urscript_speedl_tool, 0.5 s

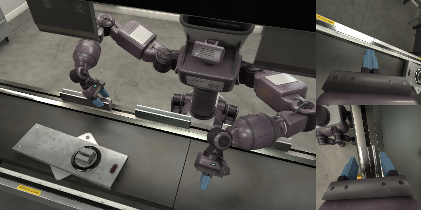R -281 931 944, 55 82 -16, -29 1 -96, 58. L 157 853 439, -31 71 -63, -95 -26 17, 0. Camera 1006, 0 72 70, 100 0 0

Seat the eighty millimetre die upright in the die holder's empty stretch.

speedl(in_tool([-0.006, 0.001, 0.012, 0.00, 0.00, 0.00]), a=5) # right
rq_move(205) # right
speedl(in_tool([0.000, 0.000, 0.000, 0.00, 0.00, 0.00]), a=5) # left
rq_move(251) # left
